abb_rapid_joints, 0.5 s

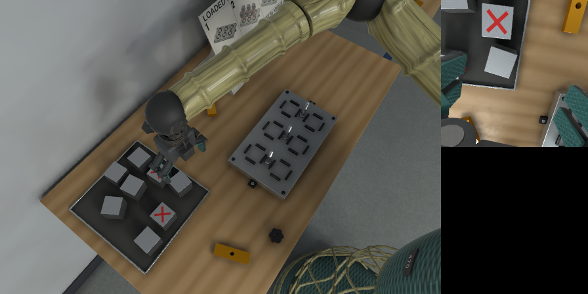R joints 107 20 71 93 -74 -79 79, 756 49 130, -1 -4 -100, -19 -98 4, 112. Torso joints 623. Base. Camera 497 288 855, 24 -40 -88, -84 -55 2
MoveAbsJ [107.3,19.8,70.8,92.8,-74.3,-78.7,79.3], vmax, fine, tool0;
g_MoveTo 111.9;
Set_torso [623.2];
Set_base [0.0,0.0,0.0];

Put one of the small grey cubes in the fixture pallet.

MoveAbsJ [102.8,19.4,74.9,91.9,-77.8,-79.5,83.7], vmax, fine, tool0;
Set_base [0.2,0.0,0.0];
